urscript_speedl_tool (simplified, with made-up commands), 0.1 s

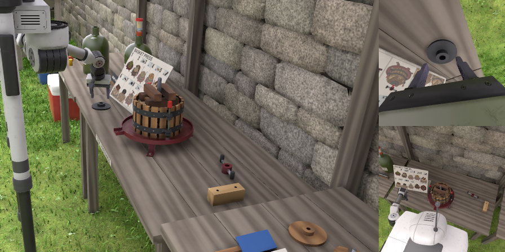R -397 724 1991, 0 93 37, -100 1 -3, 67. Base. Camera 794, 3 40 92, 100 -7 0

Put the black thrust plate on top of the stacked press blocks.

speedl(in_tool([-0.010, -0.005, 0.113, 0.00, 0.00, 0.00]), a=5)
rq_move(99)
set_base([0.000, 0.000, 0.00])
